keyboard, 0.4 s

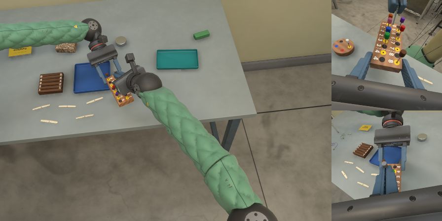R -195 869 690, -59 51 63, 73 1 68, 1. L -231 947 741, 41 49 -76, -88 0 -48, 60. Camera 1074, -2 85 53, 100 2 0

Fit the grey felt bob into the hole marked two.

R> d8 s11 i1 q16 z2 L> d6 s2 e14 x10
